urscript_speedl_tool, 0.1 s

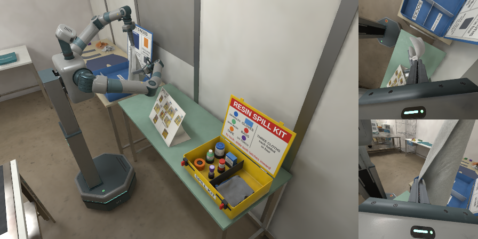R -433 937 1848, -89 38 25, 27 0 96, 2. L -420 701 1904, 5 100 -1, 36 -1 93, 3. Base. Camera 2094, -2 63 78, 100 4 0

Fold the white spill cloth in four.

speedl(in_tool([0.000, 0.000, 0.000, 0.00, 0.00, 0.00]), a=5) # right
rq_move(255) # right
speedl(in_tool([0.000, 0.000, 0.000, 0.00, 0.00, 0.00]), a=5) # left
rq_move(243) # left
set_base([0.000, 0.000, 0.00])
